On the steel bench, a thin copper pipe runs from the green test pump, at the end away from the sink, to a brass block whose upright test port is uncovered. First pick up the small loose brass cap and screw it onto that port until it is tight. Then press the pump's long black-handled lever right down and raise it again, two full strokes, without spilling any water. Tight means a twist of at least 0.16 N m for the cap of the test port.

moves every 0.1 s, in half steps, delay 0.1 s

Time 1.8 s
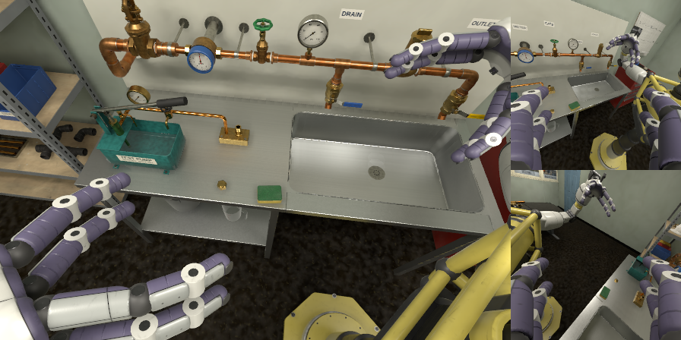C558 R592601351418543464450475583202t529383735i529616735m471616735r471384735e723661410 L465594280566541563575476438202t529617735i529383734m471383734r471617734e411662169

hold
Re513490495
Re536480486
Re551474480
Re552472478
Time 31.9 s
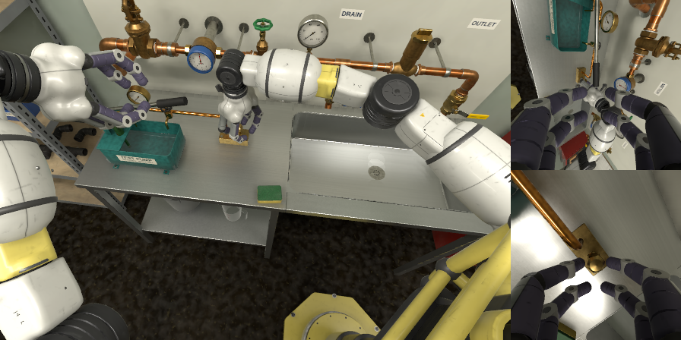C558 R488719435506599510568489573044t529465734i529534734m471523730r471478730e593634387 L420623383539570560494437577038t529532734i529469734m471469734r471531734e431625242

R510500524498398499500r500493502e533502531 L491544560498490499500
R505498526499402498500m500504501e525506523 L494538547501494502500
R500498523499404498500t500499500e517506516 L495528535
R497498521499406498500e511508512 L499516519
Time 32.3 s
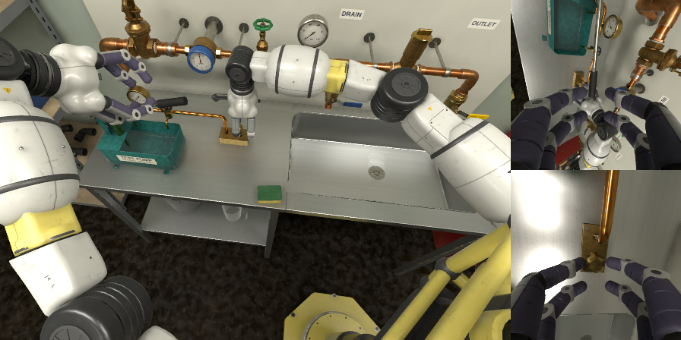C558 R489719440500599511493489599044t529466734i529535734m471534734r471466734e601633393 L418633396537571560486441579038t529532734i529469734m471469734r471531734e438624252

R493500520501408498500e506510507
R489500521501412498500t500510500i500490500m500490500r500510500e500508500
R488502518501422498500t500511500i500489500r500511500
R491500513502440499500t500510500i500489500m500489500r500510500
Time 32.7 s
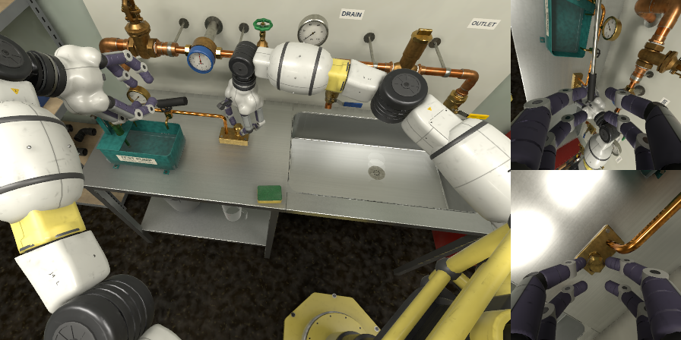C558 R488719444495600509434490574036t529470735i529531735m471530734r471471734e602635394 L417634398536571560486440579038t529532734i529469734m471469734r471531734e439625254

R493500506502470501500t500505497i500492496m500494497r500506497
R500500500502504501500t500513494i500480491m500485493r500515493
R505500495500532500500t500521490i500469485m500476488r500525488
R508498490500556500500t500520491i500470487m500480491r500520490
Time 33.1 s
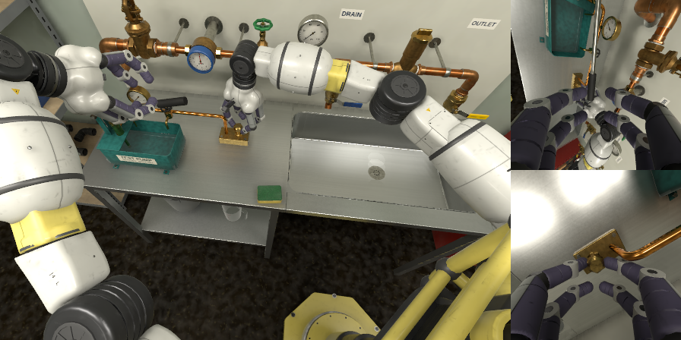C558 R487719445494599508423490563030t529472734i529528734m471515729r471485729e602637394 L418634398536571561486440579038t529532734i529469734m471469734r471531734e439625253

R510498485499576502500t500524491i500467486m500485494r500515494e505488503
R509498481499588504500i500467487e507482502
R507498480499594504500e497484497
R505498478499598502500e489488488
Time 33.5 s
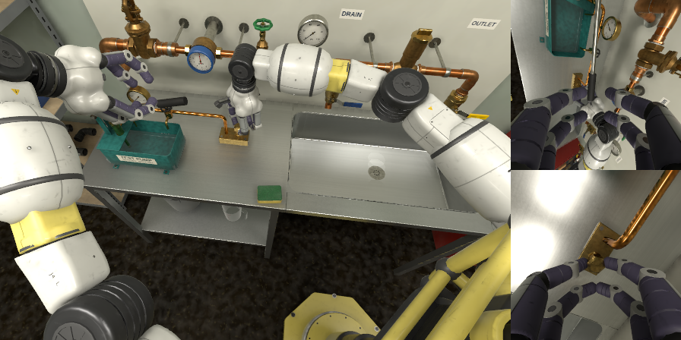C558 R489719442498599510466489594029t528473734i529527734m471510728r471490728e602634394 L418634398536571561486440579038t529532734i529469734m471469734r471531734e439625253

R500498477499598502500
R496498476501600504500
R492498477501598504500
R488498478501600504500e464500472
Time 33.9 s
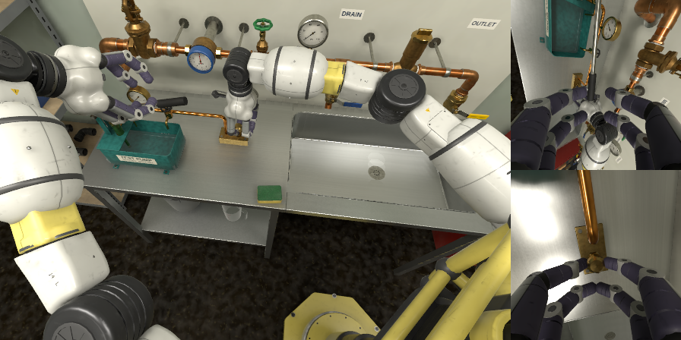C558 R489720437503599510534489593029t528473734i529527734m471511728r471490728e599633392 L417634398536571561486440579038t529532734i529469734m471469734r471531734e439625253

R485498481502600501500e454502460
R483498484504592501500e454506460
R484500488504578501500e459508463
R489500490504556501500
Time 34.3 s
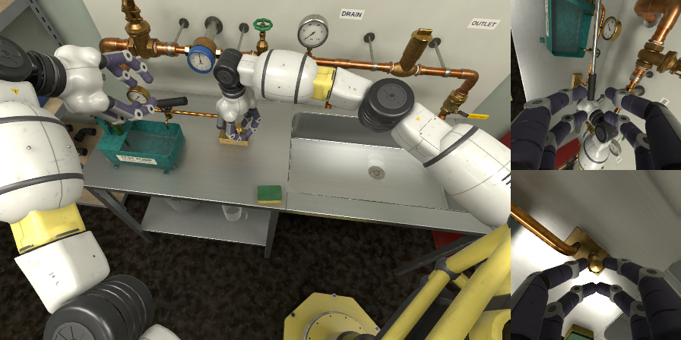C558 R486720433508599507585490551029t528473734i529527734m471511728r471490728e590635384 L417634398536571561486440579038t529532734i529469734m471469734r471531734e439625253

R495498495504530499500
R499498496502510499500
Rt501523491i499467486
R501498498i499467486
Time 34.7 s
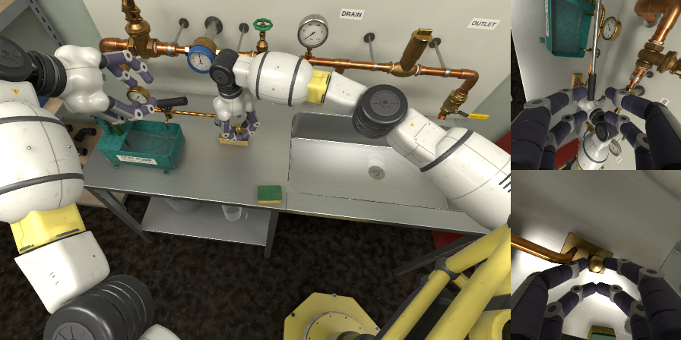C558 R485720433509599506594490534029t528472734i529527734m471511728r471490728e585636380 L417634398536571561486440579038t529532734i529469734m471469734r471531734e439625253

Ri499467486
R500500500500500500500i498467486
Ri498467486
Ri498467486
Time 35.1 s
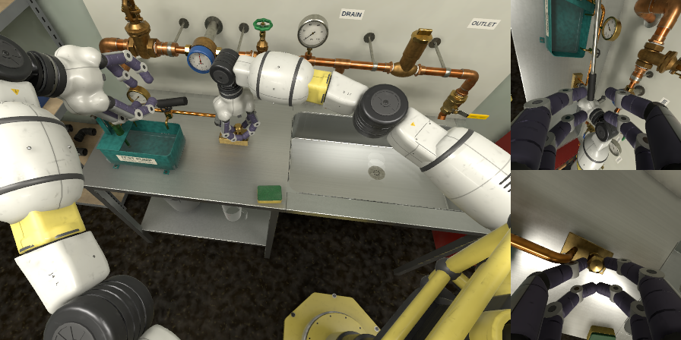C558 R485720433508599506593490534029t529473734i529527734m471511728r471490728e586636380 L418634398536571561486440579038t529532734i529469734m471469734r471531734e439625253

Ri498467486
Ri498467486
Rt501513496i499481494m500492497r500508497
R501498498502498499500t500501500i500498500m500499500r500501500
R506498498502484499500t500498500i500502500m500503500r500497500
R511498503499456498500t500496500i500504500m500505500r500495500
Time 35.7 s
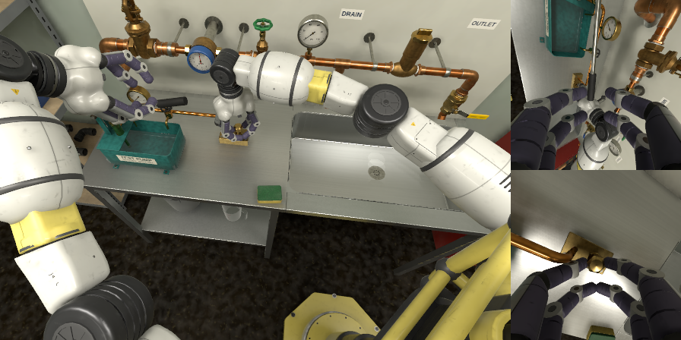C558 R485720433508599507593490535031t529472735i529528735m471511728r471490729e586636381 L418634398536571561486440579038t529532734i529469734m471469734r471531734e439625253

R517500510498430499500t500493499i500507499m500513501r500486501
R519500516498410499500t500494500m500516504r500483504e550486543
R518500520496400499500t500498500i500503500m500515505r500484505e552488540
R514498523495398497500m500511504r500489504e541494531
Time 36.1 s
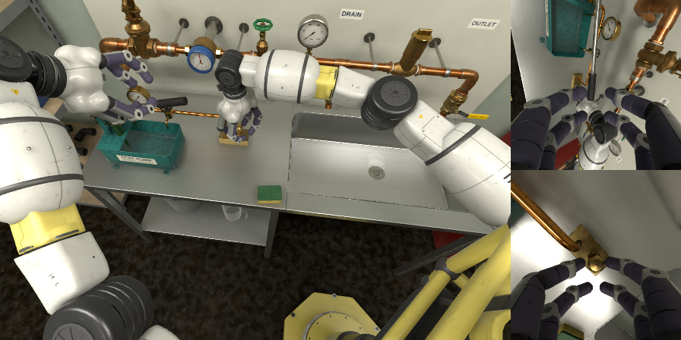C558 R487720435506599510568489572044t529465734i529534734m471523730r471477730e594634387 L417634398535571561486440579038t529532734i529469734m471469734r471531734e438625253

R510498524497400497500e531502525
R505498526497402497500m500503501r500497501e527504518
R502500524499406498500m500502501e519508518
R496498526499406498500e515506510
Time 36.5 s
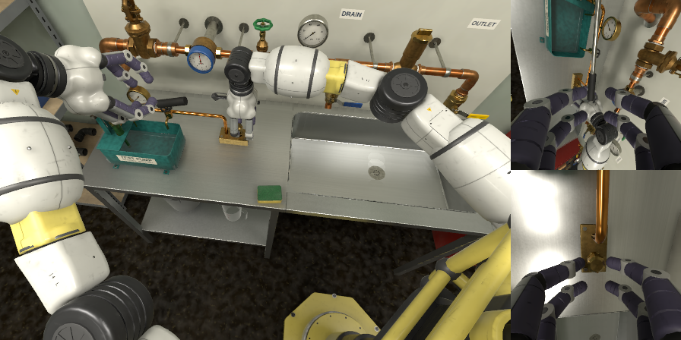C558 R490719439501599510502490599044t529465734i529535734m471533734r471467734e601633393 L418634398536571561486440579038t529532734i529469734m471469734r471531734e439625253

R493502520501406498500r500499500e506514507
R489500520501412498500t501510500i500490500m500490500r500510500e500510500
R488500518501420498500t501512500i500488500m500488500r500511500e497510497
R488498511502440499500t500502500i500499500m500499500r500501500e495506497
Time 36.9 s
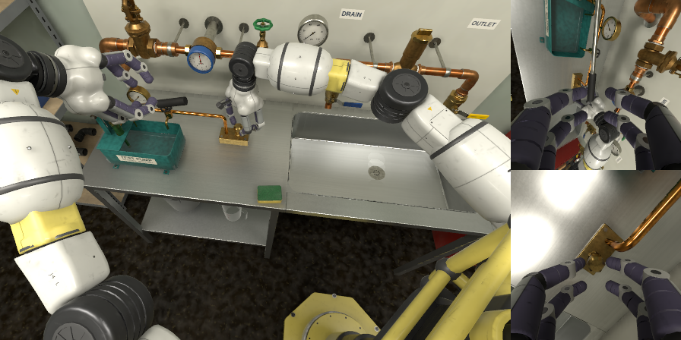C558 R488719444496599509439490579040t529468734i529533735m471533735r471468734e602636394 L417634398536571561486440579038t529532734i529469734m471469734r471531734e439625253

R493500506502470501500t500505497i500491496m500493497r500506497
R500502500502502501500t500514493i500479490m500482491r500517492
R505500497500530500500t500521491i500470487m500471487r500528488
R508498492500550500500m500479491r500521491
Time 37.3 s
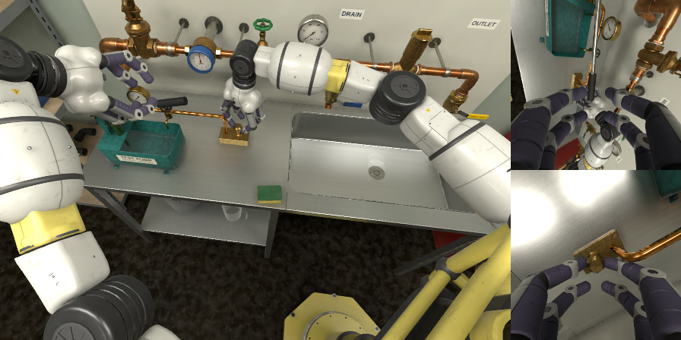C558 R487719445493599508421490560030t530472734i529528733m471520731r471480731e602637394 L417634398536571561486440579038t529532734i529469734m471469734r471531734e439625253

R509498487499568502500t500523492i500468488m500486495r500514495e505488503
R510498483499580502500e506484500
R508498481499586502500e501488496
R505500480499588502500i500468487r500514494e494492493
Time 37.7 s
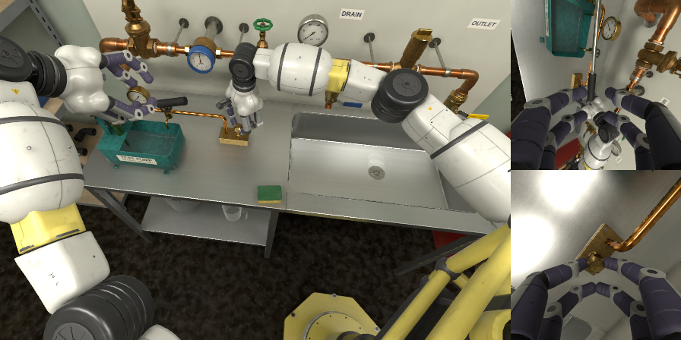C558 R489719443497599510453490588029t529473734i529527734m471510728r471489728e602635394 L418634398536571561486440579038t529532734i529469734m471469734r471531734e439625253

R503500481499586502500e489494490
R501500481501584502500e482494486
R497500480501586502500e479498483
R494500479501586504500e475498484
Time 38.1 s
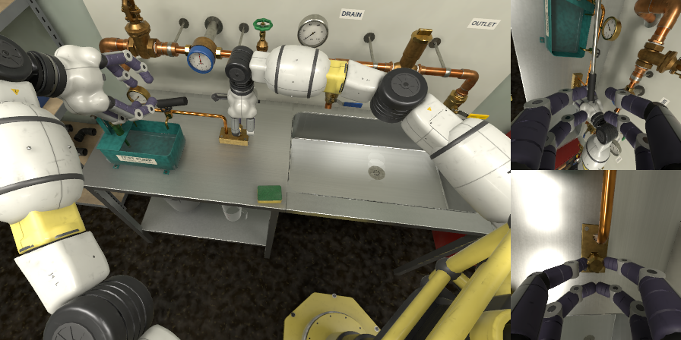C558 R489720439501599510511490599029t529473734i529527734m471510728r471490728e600633392 L418634398536571561486440579038t529532734i529469734m471469734r471531734e439625253

R491500482501584504500e474498480
R490500484502574501500
R493500487502560499500
R494500491502544499500
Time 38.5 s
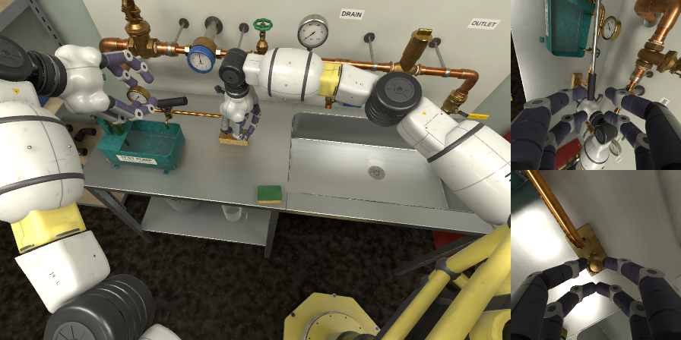C558 R488720435505599509564490576029t529473734i529527734m471510728r471490728e595633388 L418634398536571561486440579038t529532734i529469734m471469734r471531734e439625253

R496500493502532501500
R497500495502524501500
R499500496502520499500
R499500496500516500500
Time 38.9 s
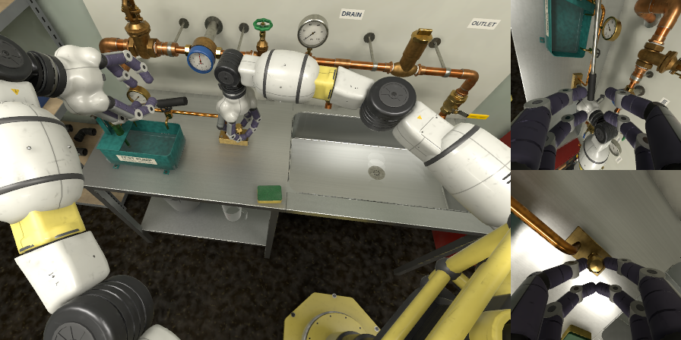C558 R486720434507599508581490558029t528472734i529527734m471510728r471490728e591635385 L417634398536571561486440579038t529532734i529469734m471469734r471531734e439625253

hold
hold
R501500498502504499500
Ri499468487
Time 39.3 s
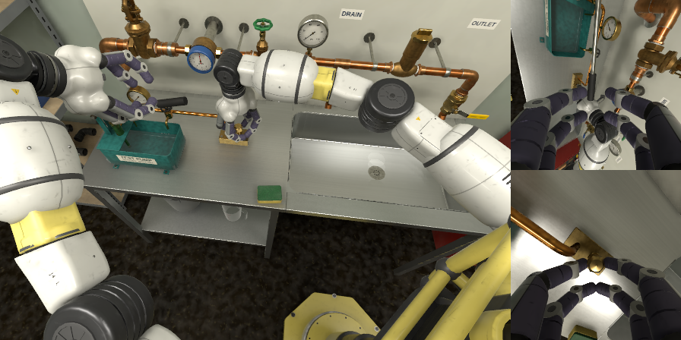C558 R486720434507599508584490554030t527472734i529528734m471510728r471490728e590635385 L418634398536571561486440579038t529532734i529469734m471469734r471531734e439625253

Ri498467487
R500500500500500500500i498467487
Ri498467486
Ri498467486
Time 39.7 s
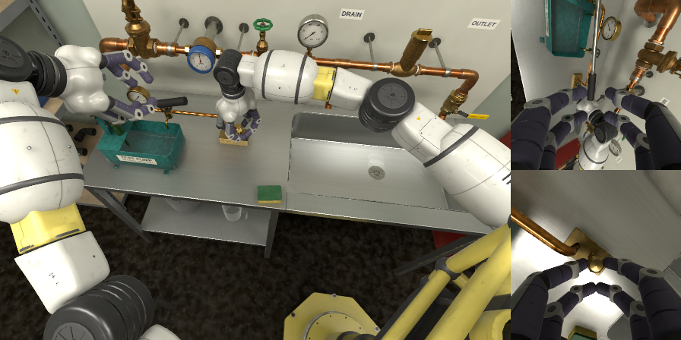C558 R486720434507599508583490554030t527472734i529528734m471510728r471490728e590635385 L418634398536571561486440579038t529532734i529469734m471469734r471531734e439625253

Ri498467486
Rt502515494i498478492m500491496r500509496 Lt500492500i500508500m500508500r500492500
Rt500504499i500495499m500498499r500502499 Lt500497499i500504499m500504499r500496499
Rt500498500i500501500m500501500r500499500 Lt500499500i500501500m500501500r500499500
Rt500497500i500503500m500504500r500496500 Lt500496500i500504500m500504500r500496500
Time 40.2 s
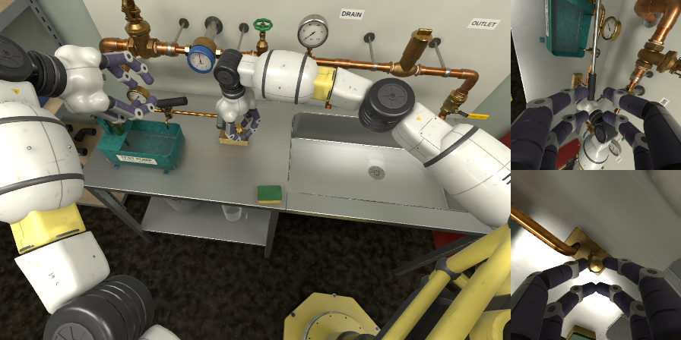C558 R486720434507599508583490555031t528472734i529528734m471510728r471489728e590635385 L418634398536571561486440579028t529527734i529473734m471473734r471527734e439625253

Rt501494500i500506500m500510501r500490501 Lt500497501i500503501m500503501r500497501
R500500500t501492500i500507500m500517504r500484504 Lt500496500i500504500m500504500r500496500
Rt501496500i500505500m500517505r500484505 Lt500496499i500506498m500506498r500494498
Rt501500500i500501500m500513504r500488504 Lt500487495i500518493m500518493r500482493
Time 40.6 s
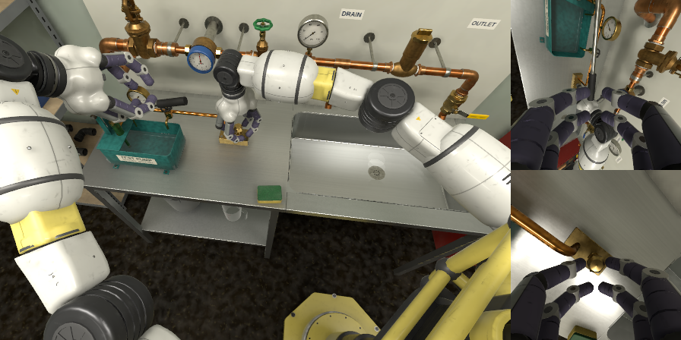C558 R486720434507599508584490554041t528467735i529533735m471517729r471482729e590635385 L418634398536571561486440579024t529525734i529475735m471475735r471525735e439625253

Ri500499500r500493502 Lt500499500i500501500m500501500r500499500
Rm500504502r500496501 Lt500495499i500508498m500508498r500493498
R499492498500502500500i500499500r500497501 L503506505t500506503i500492504m500492504r500508504
R500464494500504500500m500502501 L513526517501500502500
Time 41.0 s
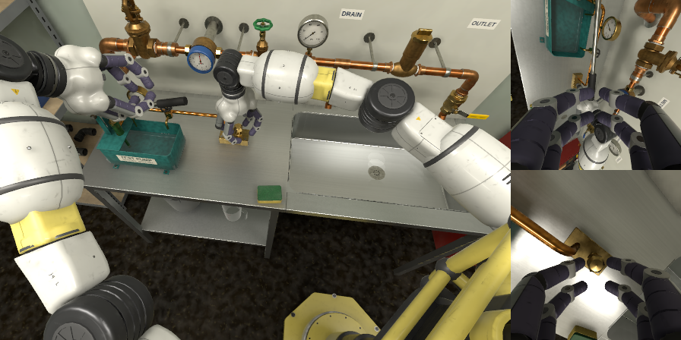C558 R486720434507599508584490554045t529465735i529536735m471533734r471467734e590635385 L418634398536571561486440579009t529518733i529484732m471484732r471516732e439625253

R501438487501500502500 L522546529501500504500
R503424481504492509500 L530558536500500506500i500497501m500497501r500503501
R506428476507484517500e582436553 L532558537502500508500
R509432471510480522500e605434561 L535562538502500508500
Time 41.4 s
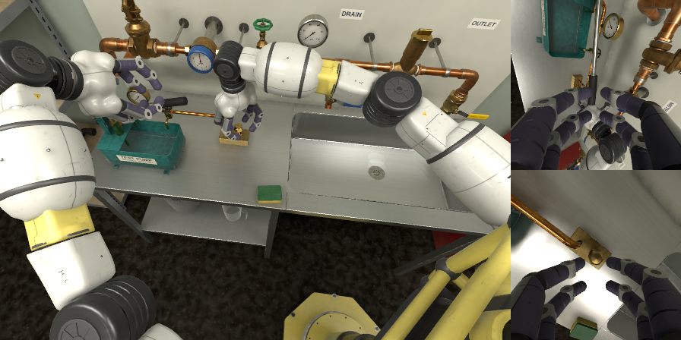C558 R486710431505599510584491554045t529465735i529535735m471535735r471466735e594629387 L421642402534572561488440579017t529522734i529479734m471479734r471521734e438630254

R508438467511476526500e611444560 L530564536502500506500
R508448461511474528500e612456555 L521556525502500506500
R510454460511472528500e608466548 L519544516502500508500
R511458456511474528500e600474542 L514530505503500510500
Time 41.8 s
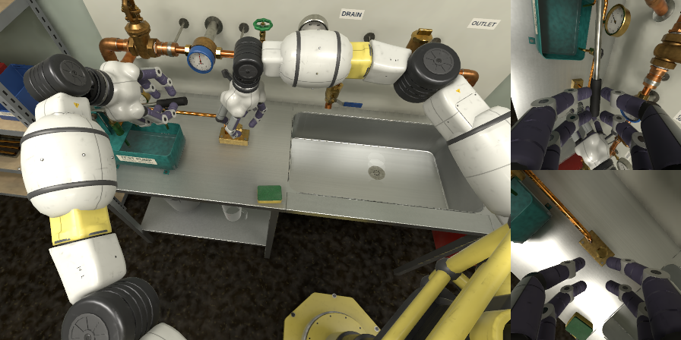C558 R486698426489598519576496564044t529465735i529535735m471535735r471466735e615616398 L427653409530573561490439578018t529522734i529479735m471479734r471522734e437637255

R510460452513474526500e592478534 L512526499501500510500
R511466447515474525500 L512536497501502512500
R510472444514476523500 L514546498502502514500
R510476444514478521500 L514558498503500518500
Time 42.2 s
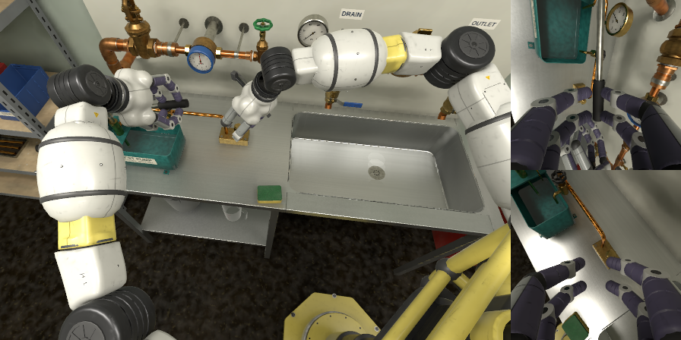C558 R487689417467591526564501577044t529465735i529535735m471535735r471466735e634610404 L429660410524575562495437578018t529522734i529479735m471479735r471522735e434642251

R510482450510484516500 L516564498502500522500r500499500
R506492469504490509500 L514574498502500524500
R501498489 L510576499502502524500
R498502501498498499500 L506576500502502522500t500499500
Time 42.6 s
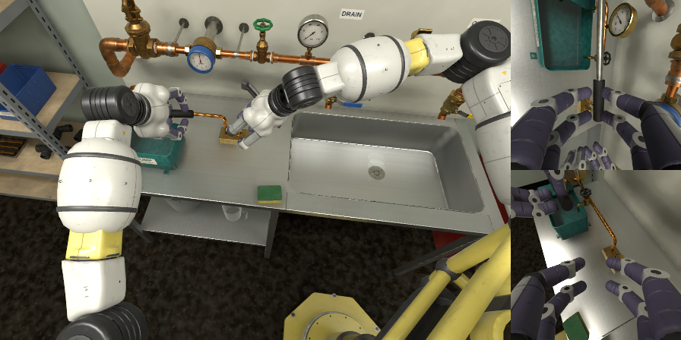C558 R489684406451581531553500585044t529465735i529535735m471535735r471466735e645609407 L432672410511576564505435576018t529522735i529479735m471479735r471523735e430648245

L504572501499502521500
L502564499499500519500r500498500
L500554500500500515500
L498546501499500513500r500497500
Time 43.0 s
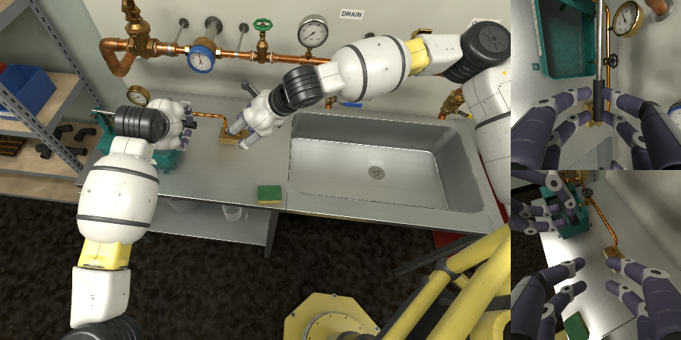C558 R488684406451582530552500585044t529465735i529535735m471535735r471466735e645610407 L433685410500576566515435575018t529522735i529479735m471479735r471523735e427652241

L497540503499502511500
L497536503498502509500r500496499
L496534501498500507500
L496526501497500505500t500499500r500496499
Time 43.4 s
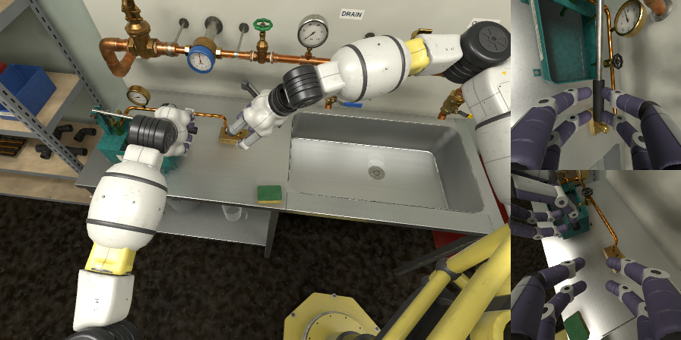C558 R489684406451582530552500585044t529465735i529535735m471535735r471466735e644610407 L432691410495574567521436574018t529522735i529479735m471479735r471523735e426655239

Lr500495499
Lt500498499r500493499
hold
Lt500498499r500492499
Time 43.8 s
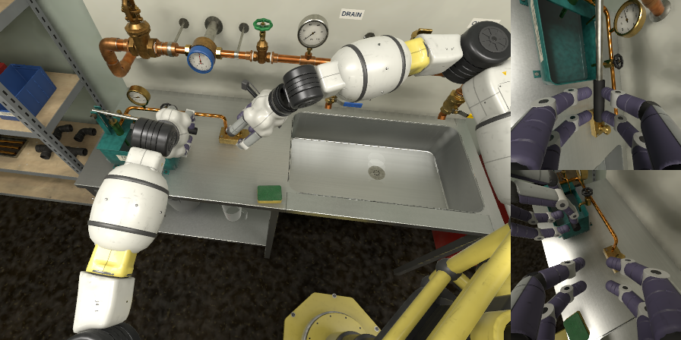C558 R489684406451582530552500585044t529465735i529535735m471535735r471466735e645610407 L432692410494574567522435573018t530523735i529479735m471479735r471525735e426656239

hold
Lt500497499r500491498
R497502503 Lr500490498
hold
Lr500490498
Lr500489498
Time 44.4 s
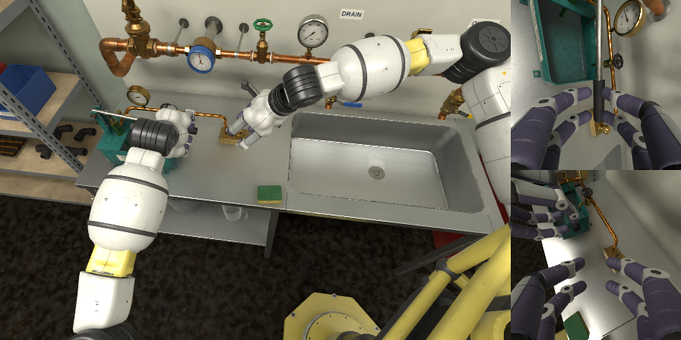C558 R488684406451582530552500585044t529465735i529535735m471535735r471466735e644610407 L432692410494574567522435573018t530522734i529479735m471479735r471525735e426656239

hold
L497510503494498500500r500488498
L499486502493498489500
L499458502493500481500
L496430499493500475500t499498500
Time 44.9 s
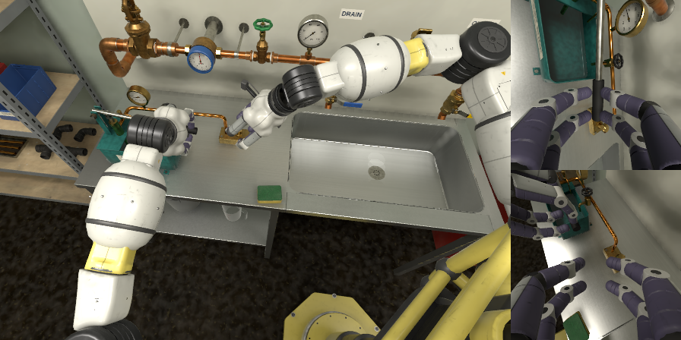C558 R488684406451582530552500585044t529465735i529535735m471535735r471466735e644610407 L433690410498575566518435574016t530520734i529479735m471479735r471519735e426655240

L494414500495500472500t500501501
R502500499 L492418500495500472500t500502501r500496498
L486424502495500472500r500497498
Re501494498 L482424503497500474500r500499498
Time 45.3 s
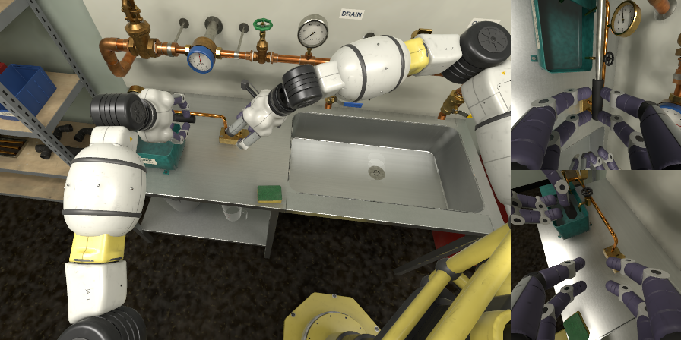C558 R488684406451582530552500585044t529465735i529535735m471535735r471466735e644610407 L432673410513576564505435576017t529521735i529479735m471479735r471516734e429649244

L482428503498500476500r500500499
L484442502497500480500r500502500
R498500501 L485454504498498484500r500503501
L487464505499498488500r500503501
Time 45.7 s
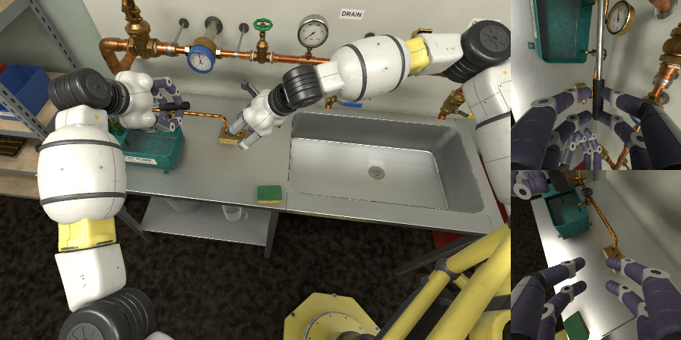C558 R488684406451582530552500585044t529465735i529535735m471535735r471466735e644609407 L429660410527574561495438578017t529521735i529479735m471479735r471517733e434642251

L488474503498498492500r500503501
L494488502r500503501
hold
hold
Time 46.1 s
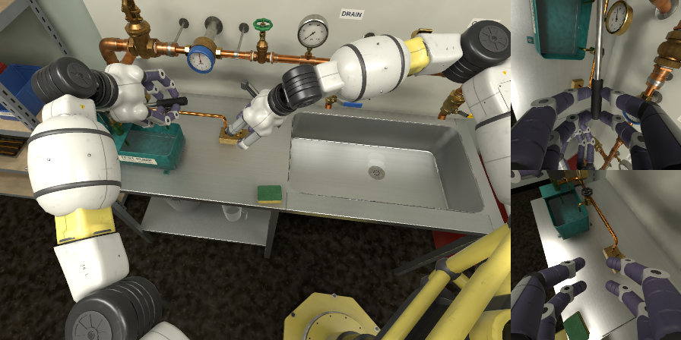C558 R488684406451582530552500585044t529465735i529535735m471535735r471466735e644609407 L428656410530574561491439579017t529522735i529479735m471479735r471520734e438638256

hold
hold
L506514498502500506500
L510526499503500510500
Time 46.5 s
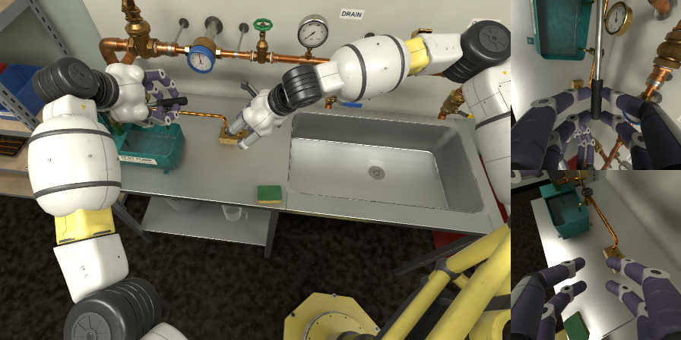C558 R488684406451582530552500585044t529465735i529535735m471535735r471466735e644609407 L428656410529574561491438578017t529522735i529479735m471479735r471521734e437638255

L514540498502500514500
L516546498502500516500
L518564499501500520500
L518576499502502522500
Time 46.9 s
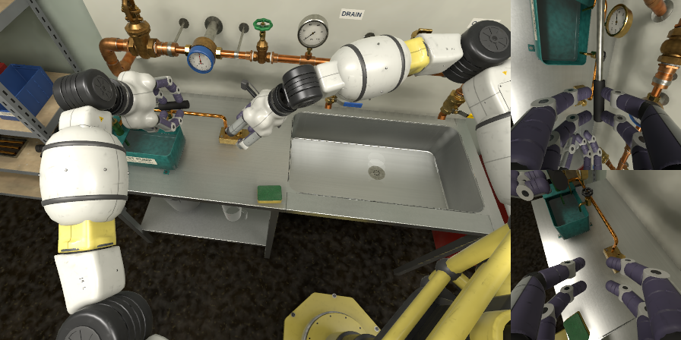C558 R488684406451582530552500585044t529465735i529535735m471535735r471466735e644609407 L430663410520575563498436577018t529522735i529479735m471479735r471524735e433642250

L516582500500502525500r500497500
L513588501500502525500r500496500
L509586502500502525500t500499499
L506584500500502523500r500495499
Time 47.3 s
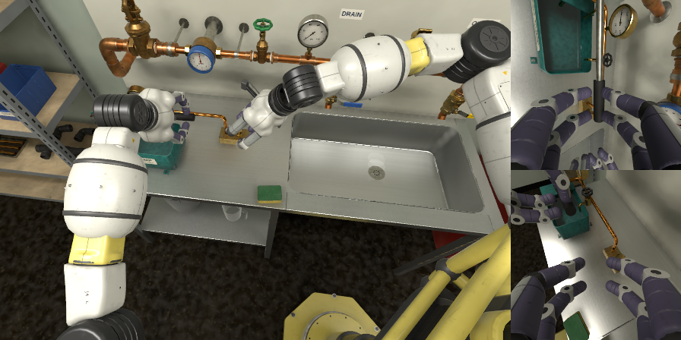C558 R488684406451582530552500585044t529465735i529535735m471535735r471466735e644609407 L432676410507576565509434575018t529522735i529479735m471479735r471524735e429648243

L502576501499502519500
L501562502498502515500r500494499
L499554502497500513500r500493500
L499548502497500511500t500498500
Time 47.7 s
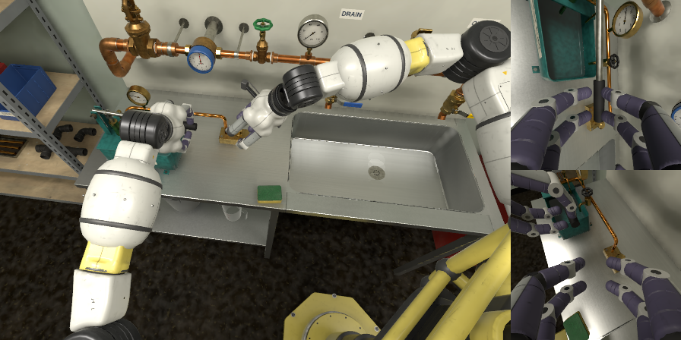C558 R488684406451582530552500585044t529465735i529535735m471535735r471466735e644609407 L433687410498574567518435574018t529522734i529479735m471479735r471525735e426653240

L497544503496500509500r500492499
L497542503496500509500
Lr500492498
hold
